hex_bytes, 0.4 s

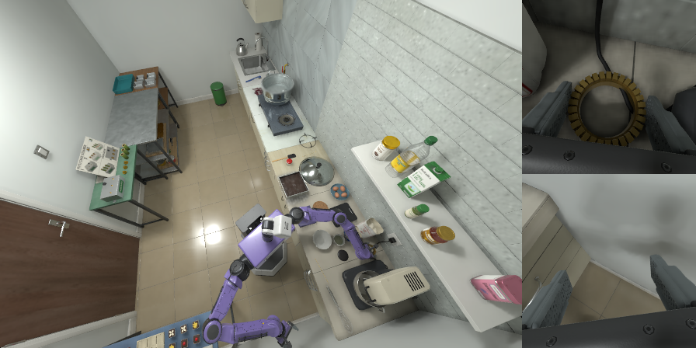R 134 1421 -334, 54 74 -40, -59 0 -81, 94. L 817 1530 167, 68 71 19, 27 0 -96, 86. Base. Camera 1553, -3 87 50, 100 4 0

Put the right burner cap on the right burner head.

8267277F18A581973C0008798057798087FC8082A2800800800
